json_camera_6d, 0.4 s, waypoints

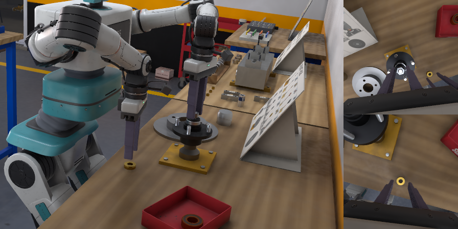R -118 104 1335, -10 93 34, -14 33 -93, 52. L 69 -7 1387, -10 93 35, -50 25 -83, 37. Base. Camera 625, 10 -93 -35
{"right": {"position": [-0.118, 0.104, 1.335], "rotation": [0.985, 0.143, -0.100, -0.142, 0.327, -0.934], "gripper": 0.052}, "left": {"position": [0.069, -0.007, 1.387], "rotation": [0.860, 0.258, -0.440, -0.499, 0.252, -0.829], "gripper": 0.037}, "base": [0.000, 0.000, 0.000]}

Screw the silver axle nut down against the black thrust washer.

{"right": {"position": [-0.118, 0.105, 1.336], "rotation": [0.985, 0.143, -0.101, -0.143, 0.327, -0.934], "gripper": 0.052}, "left": {"position": [0.069, -0.007, 1.387], "rotation": [0.911, -0.052, 0.410, 0.401, 0.356, -0.844], "gripper": 0.037}, "base": [-0.001, 0.000, 0.000]}
